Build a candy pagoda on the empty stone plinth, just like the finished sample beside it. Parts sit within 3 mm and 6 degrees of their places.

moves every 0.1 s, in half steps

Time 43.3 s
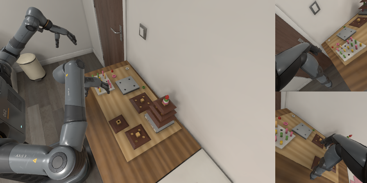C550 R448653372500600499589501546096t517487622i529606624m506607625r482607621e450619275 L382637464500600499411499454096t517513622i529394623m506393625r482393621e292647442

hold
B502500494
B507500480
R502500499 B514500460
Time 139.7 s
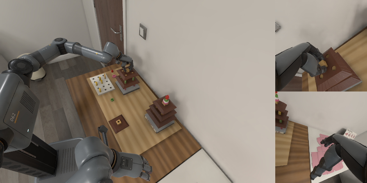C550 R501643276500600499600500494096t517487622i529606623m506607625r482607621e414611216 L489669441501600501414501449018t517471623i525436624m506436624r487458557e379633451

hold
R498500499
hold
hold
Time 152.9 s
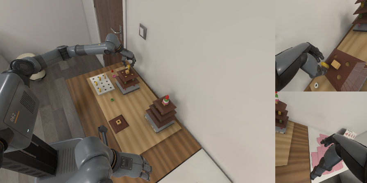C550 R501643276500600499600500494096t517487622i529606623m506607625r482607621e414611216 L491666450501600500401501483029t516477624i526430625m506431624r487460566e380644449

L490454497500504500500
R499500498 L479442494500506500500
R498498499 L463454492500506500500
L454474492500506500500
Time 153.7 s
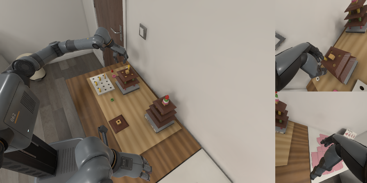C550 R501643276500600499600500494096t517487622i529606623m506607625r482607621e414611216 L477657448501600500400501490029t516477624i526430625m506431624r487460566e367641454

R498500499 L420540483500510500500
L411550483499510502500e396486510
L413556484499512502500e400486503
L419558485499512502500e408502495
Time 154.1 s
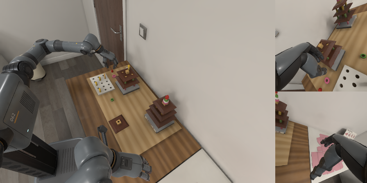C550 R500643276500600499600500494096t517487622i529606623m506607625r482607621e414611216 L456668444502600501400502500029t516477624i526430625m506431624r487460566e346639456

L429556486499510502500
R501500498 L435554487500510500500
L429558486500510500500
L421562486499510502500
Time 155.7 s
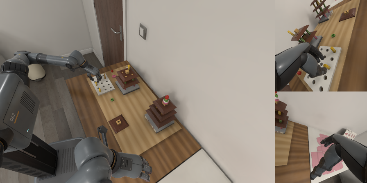C550 R500643276500600499600500494096t517487622i529606623m506607625r482607621e413611216 L425698438501600500401501515024t516474624i525433625m506433624r487460566e312654443

R501500502 L499526504i500505500m500504500
L499526502t500496500i500505500m500504500
L500520500t500496500i500505500m500504500
L500510500t500496500i500505500m500504500
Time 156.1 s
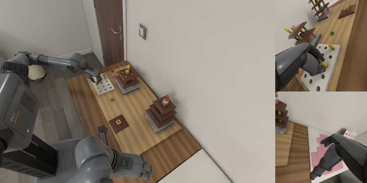C550 R501643276500600499600500494096t517487622i529606623m506607625r482607621e414611216 L425703438501600500401501515013t516468624i525439625m506438624r487460566e312655442

L500504500t500496500i500505500m500504500
Lt500496500i499505500m500504500
Lt500501500i500501500m500505500
L499498502m500505500
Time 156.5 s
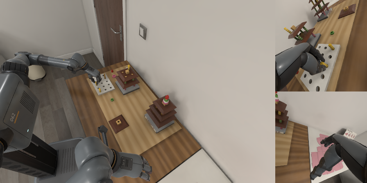C550 R501643276500600499600500494096t517487622i529606623m506607625r482607621e414611216 L425703438501600500401501515009t516468624i525441625m506443624r487460566e312655442

L499488502m500505500
L502476501m500505500
L513462497500496500500t501495499i500503499m500500499
L529452499500492500500t501493499i500504499r500500498
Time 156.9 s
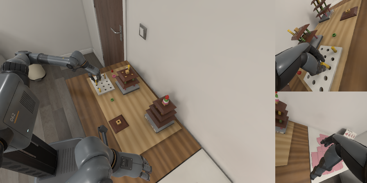C550 R501643276500600499600500494096t517487622i529606623m506607625r482607621e414611216 L427697438501600500401501513007t517467624i524442625m506446624r487460566e313654443

R499500498 L554440500500490500500m500499499r500500497
L575434499500488500500m500501500
L585430499500484500500t500497499r500500497e586458543
L587430500500484500500t500497499r500499498
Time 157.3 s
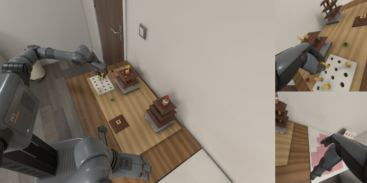C550 R500643276500600499600500494096t517487622i529606623m506607625r482607621e413611216 L444683438500600500400500503006t516466624i524442625m506446624r487460563e328648451

L587430500501484498500t500496499i500504499r500499498
R500500500 L586430502501484498500t501495499i500505499m500502499
L589430500501484498500t501494499r500500498
R501500502 L591434501499484498500
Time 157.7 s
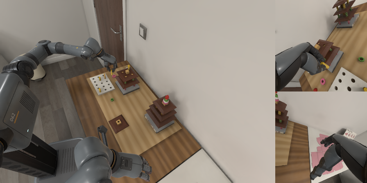C550 R500643276500600499600500494096t517487622i529606623m506607625r482607621e413611216 L462668439500600500400500491005t516466624i524443625m506446624r487459561e349641456

L593434499499484498500
R500500500 L593438499501486498500
R499500498 L592446497501488498500
L583458497501488496500
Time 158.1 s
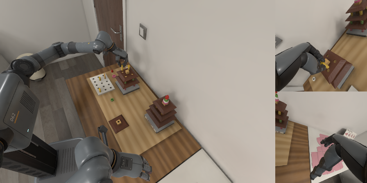C550 R501643276500600499600500494096t517487622i529606623m506607625r482607621e414611216 L482656439500600500402500480005t516466624i524443625m506446624r487459560e373641453

L563474498503490497500
L544490499502494499500
R499498502 L539504502501494498500
L543514503501492498500
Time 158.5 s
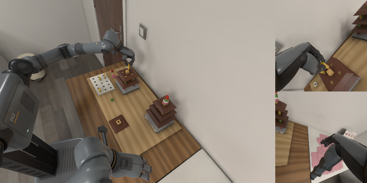C550 R501643276500600499600500494096t517487622i529606623m506607625r482607621e414611216 L493655439501600501403501474005t516466624i524443625m506446624r487459560e385640448

L539534500501492498500
L530546497501492498500
L515542500
R498498499 L504526501
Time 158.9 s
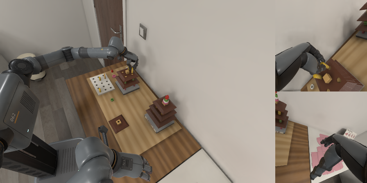C550 R501643276500600499600500494096t517487622i529606623m506607625r482607621e414611216 L498663439501600501405501470005t516466624i524443625m506446624r487459560e389643445

L500512500
hold
R500502500 L500500500500498500500
hold
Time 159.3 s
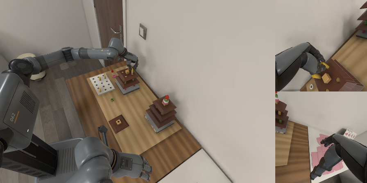C550 R501643276500600499600500494096t517487622i529606623m506607625r482607621e414611216 L498664439501600501405501469005t516466624i524443625m506446624r487459560e389644445

R498500499 L501498498500500500500
hold
hold
Lt500495498m500501500
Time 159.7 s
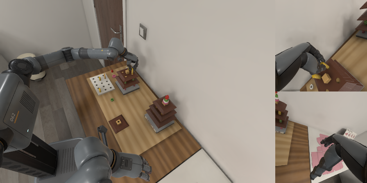C550 R500643276500600499600500494096t517487622i529606623m506607625r482607621e413611216 L498664438501600501405501470005t516466624i524443625m506446624r487459560e389644445

L499500502
hold
hold
hold
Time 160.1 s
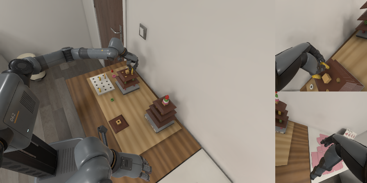C550 R500643276500600499600500494096t517487622i529606623m506607625r482607621e413611216 L498664439501600501405501470005t516466623i524443625m506446624r487459560e389644445

L498500501499500496500
L496502501500500492500
R501500502 L495504503500500492500
L496504501
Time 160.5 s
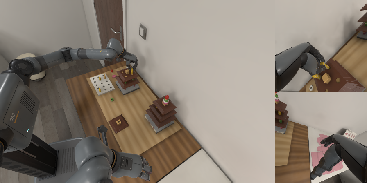C550 R501643276500600499600500494096t517487622i529606623m506607625r482607621e414611216 L498665439506600501405506470005t516466623i524443625m506446624r487459560e386645446

R500500500 L498508501501500498500
L500510500
R499500498 L501510498
L501508498
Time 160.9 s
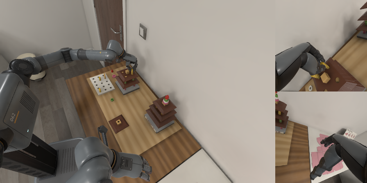C550 R501643276500600499600500494096t517487622i529606623m506607625r482607621e414611216 L498667439507600501405507470005t516466623i524443625m506446624r487459560e385646446

hold
L500502500
hold
hold
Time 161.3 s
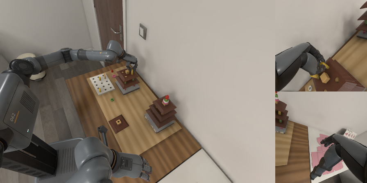C550 R501643276500600499600500494096t517487622i529606623m506607625r482607621e413611216 L498667439507600501405507470005t516466623i524443625m506446624r487459560e385646446

Lt501496499i500504499m500501500
Lt500499500i500501500m500501500
R499498502 Lt500501500i500499500m500499500
Lt500501500i500499500m500498500
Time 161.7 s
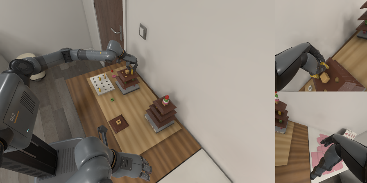C550 R500643276500600499600500494096t517487622i529606623m506607625r482607621e414611216 L498667439507600501405507470006t516467624i524442626m506446625r487459560e385646446

Lt500502500i500498500m500497500
R500500500 Lt500502500i500497500m500497500
Lt500505500i501493500m500493500r500500501
Lt501510500i501489499m500487500r500501504
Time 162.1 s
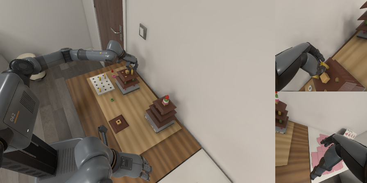C550 R501643276500600499600500494096t517487622i529606623m506607625r482607621e414611216 L498667439507600501405507470016t516471624i525437625m506440625r487459560e385646446

Lt501507500r500501505
Li500495500r500500505
R500500500 Li500499500r500500503
hold
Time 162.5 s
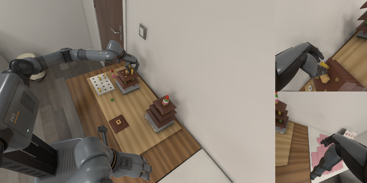C550 R501643276500600499600500494096t517487622i529606623m506607625r482607621e414611216 L498667439507600501405507470030t516476624i526430625m506431625r487460566e385646446

L499498502
L499486502500498500500
L496474501500496500500
R499500498 L484462500500488500500
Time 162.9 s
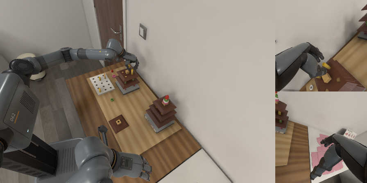C550 R501643276500600499600500494096t517487622i529606623m506607625r482607621e414611216 L497663439506600501406506467030t516477624i526431625m506430625r487460566e386646446

L470456503500480500500
R500498500 L461468508500480500500
L456486509499482502500
R499500502 L456500511498482501500
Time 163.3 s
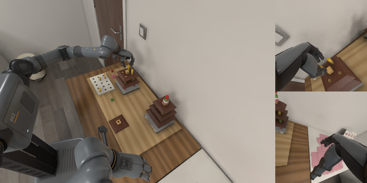C550 R501643276500600499600500494096t517487622i529606623m506607625r482607621e414611216 L489658441506600502412506454030t516477624i526431625m506430625r487460566e382644448

L454508511498480501500
L439518513499474502500
L422528515499468502500e437502521
L413536517499464502500e433498520
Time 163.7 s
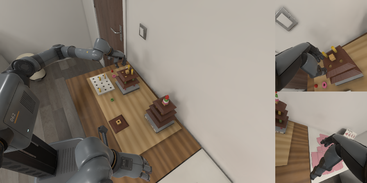C550 R501644276500600499600500494096t517487622i529606623m506607625r482607621e414611216 L477662443505600502421506439030t516477624i526431625m506430625r487460566e371645452

L413540517499464504500
L417542516499464504500
L422544515499464504500
L424544515499466502500
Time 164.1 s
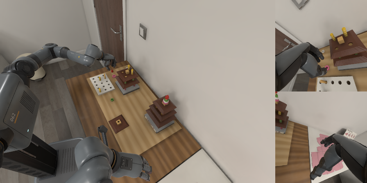C550 R501643276500600499600500494096t517487622i529606623m506607625r482607621e414611216 L456672447503600503443504418030t516477624i526431625m506430625r487460566e357645455

L426546516498466501500
L424548515497464503500
L424554515499464504500e449500499
L428560514499464504500
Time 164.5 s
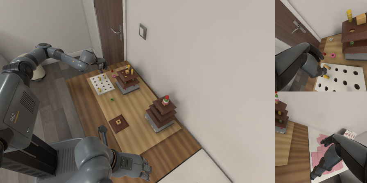C550 R501643276500600499600500494096t517487622i529606623m506607625r482607621e414611216 L442681450502600502464503407030t516477624i526431625m506430625r487460566e345646455

L434564514499464502500
L452560510499470502500
L474550506499478502500
L489534503499486502500
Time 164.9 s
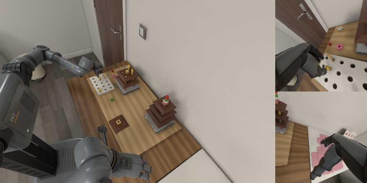C550 R500643276500600499600500494096t517487622i529606623m506607625r482607621e414611216 L431693452501600502485502401030t516477624i526431625m506430625r487460566e340649453

L498522499
L500510500500498500500
hold
hold
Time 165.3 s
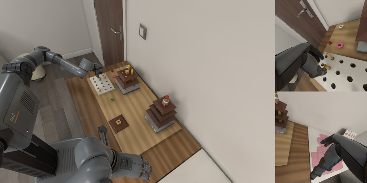C550 R501643276500600499600500494096t517487622i529606623m506607625r482607621e414611216 L431696452500600502488502401030t516477624i526431625m506430625r487460566e340651453

hold
L498510499499500502500t500496500i500503500m500503500
L496522501t500494500i500505500m500505500
L498528501i500505500m500505500
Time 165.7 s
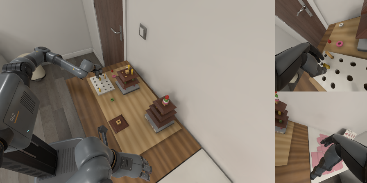C550 R501643276500600499600500494096t517487622i529606623m506607625r482607621e414611216 L430699452499600501488501401024t516474624i525433625m506433625r487460566e340652453

L498526499t500495500i500505500m500505500
L500518500t500496500i500505500m500505500e502498501
L500510500t500496500i500505500m500505500
L500504500t500496500i499505500m500505500
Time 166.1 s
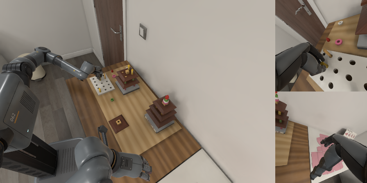C550 R501643276500600499600500494096t517487622i529606623m506607625r482607621e414611216 L430703452499600501488501401011t517468624i525440625m506440625r487460566e340652452

Lt500496500i499505500m500505500
Lt501500500i500502500m500505500
L500498500i500500499m500505500
L500490500t500498499i500503499m500501499
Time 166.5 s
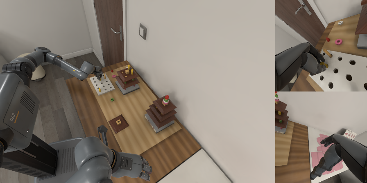C550 R501643276500600499600500494096t517487622i529606623m506607625r482607621e414611216 L430703452499600501488501401008t517468624i525441625m506445625r487460566e340652452

L502476501t500493498i500504499m500501499r500500499
L507460498499504502500r500500497
L516446496500506500500
L533432492500508500500t501495499r500500497
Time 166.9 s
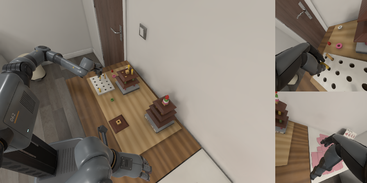C550 R501643276500600499600500494096t517487622i529606623m506607625r482607621e414611216 L431695452499600501486501401006t516466623i524442625m506445624r487460564e341650453

L552422491500512500500r500499498
L561426489500514500500r500499498e558476509
L561432489500512500500e562456510
L554440489500510500500e554454508
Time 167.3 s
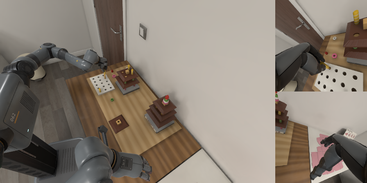C550 R501643276500600499600500494096t517487622i529606623m506607625r482607621e414611216 L445678449499600502477501403006t516466623i524442625m506445624r487459561e353645455

L552444491500510500500i500504499m500502499e553468501
L558444490499510498500e557482496
L569442487499512498500e564474494
L578444487501512498500m500501499e569478489
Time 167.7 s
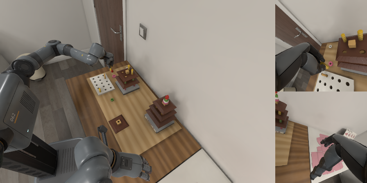C550 R500643276500600499600500494096t517487622i529606623m506607625r482607621e414611216 L459665447500600501469501405005t516466623i524443625m506445624r487459561e366639455

L576454487500512500500
R501500498 L561472487500510500500
L544488491501506498500t501495499r500500499
R499498502 L534498495501504498500m500502500
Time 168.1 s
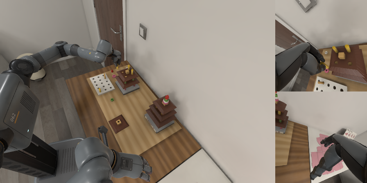C550 R501643276500600499600500494096t517487622i529606623m506607625r482607621e414611216 L471660445499600502463501407005t516466623i524443625m506445624r487459561e379638451

L534502495501504498500
L539510494501506498500r500500499
R500502500 L537518493501506498500m500501499
L524516496t500496499
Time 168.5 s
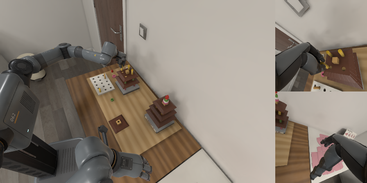C550 R501643276500600499600500494096t517487622i529606623m506607625r482607621e414611216 L479663443500600502460502409005t516466624i524442625m506445624r487459560e385639448

R499500498 L509514498500502500500r500500501
hold
R498498499 L498502499
L498500501
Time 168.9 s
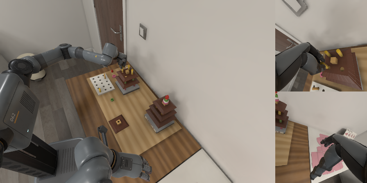C550 R500643276500600499600500494096t517487622i529606623m506607625r482607621e414611216 L480664443500600502459502409005t516466624i524443625m506445624r487459561e385640448

L500500500
L500500500501500498500
L498504499500500494500
L494508498501500490500
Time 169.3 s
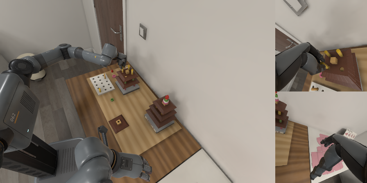C550 R501643276500600499600500494096t517487622i529606623m506607625r482607621e414611216 L480664443502600502459502409005t516466624i524443625m506445624r487459561e384640448

L496508499
R499500502 L498510501
R500500500 L500510500
L501508498
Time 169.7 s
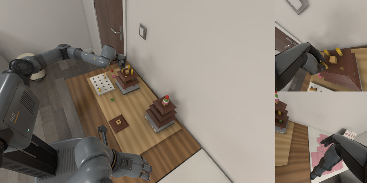C550 R501643276500600499600500494096t517487622i529606623m506607625r482607621e414611216 L479667443505600502459504409005t516466624i524443625m506445624r487459561e382642449

L501504498
hold
hold
Lt501498500i500502500m500501500
